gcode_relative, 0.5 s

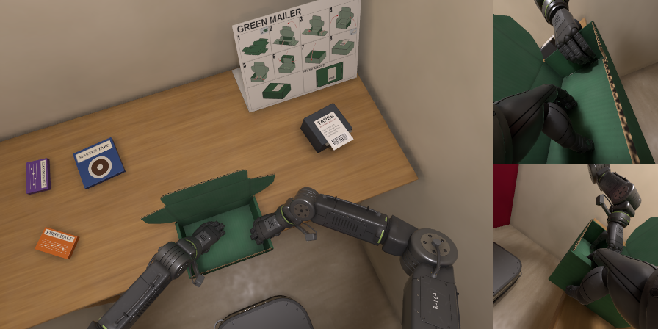R 438 -115 825, -12 10 -99, 2 100 9, 12, tips 13 29 104, 18 53 104, 3 54 103, -10 54 101, -22 54 92. L 485 37 814, 0 0 -100, -43 90 -1, 63, tips 12 0 105, 16 -75 105, 3 -77 105, -11 -79 102, -23 -80 90. Base. Camera 354 -27 1788, 32 -11 -94, -35 -94 0

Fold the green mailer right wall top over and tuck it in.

T1 G91 G1 X0.4 Y0.1 Z-1.8 A-1.8 B0.9 C0.3 S0.0
T1 M100 (little) -0.3 0.2 -0.9
T2 G91 G1 X-0.2 Y0.3 Z0.2 A0.0 B0.0 C0.0 S65.4
